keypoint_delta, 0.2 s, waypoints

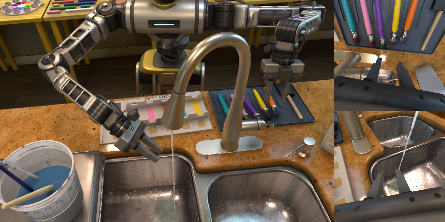R -59 680 497, 75 57 -33, -24 -22 -95, 30. L 319 596 642, -2 97 -25, 100 1 -4, 38. Base. Camera 1626, -3 71 71, 100 4 0

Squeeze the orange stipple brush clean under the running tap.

R501499501499501500499501500 L539556574510506563510510557 B500500500
